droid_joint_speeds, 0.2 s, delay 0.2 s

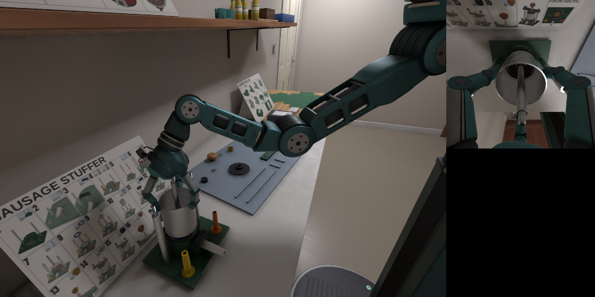R joints -32 51 67 17 -81 155, 567 345 1030, -1 -1 -100, -50 -87 1, 84, tips 0 -51 152, 44 25 152, -43 25 152. Torso joints 729. Base. Camera 238 673 1414, 42 -77 -47, -89 -46 -5

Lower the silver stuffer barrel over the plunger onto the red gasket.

[0.00, -0.04, -0.07, 0.01, 0.10, -0.03, 0.53, 0.000, 0.000, 0.000, 0.000, 0.000, 0.000, 0.000, 0.000, 0.000, 0.000, 0.000, 0.000, 0.00]
